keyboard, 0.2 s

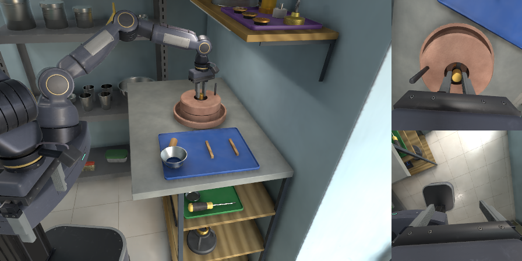R -276 423 342, 0 100 0, -5 0 -100, 110. L 42 543 1104, 0 100 0, -85 0 -52, 23. Camera 653, 2 56 83, 100 -3 0

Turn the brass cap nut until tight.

L> e23 x5
